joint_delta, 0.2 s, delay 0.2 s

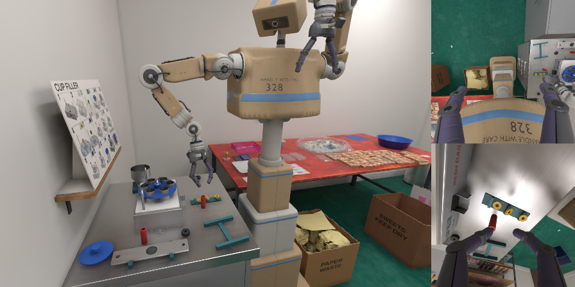R joints -14 87 -71 129 14 -34 -34, 121 -387 970, 27 12 -95, -41 91 0, 35, tips 0 -26 146, 0 25 146. L joints 160 -13 -118 81 -44 73 -71, 283 -16 1440, 0 0 -100, 0 -100 0, 126, tips 0 75 146, 0 -74 147. Torso joints 740. Base. Camera 941 -549 1409, -92 24 -30, 25 97 0

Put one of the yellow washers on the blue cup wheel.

R472353483458605453367501t500500500i500501500 L500499499499500500500500 B500500500
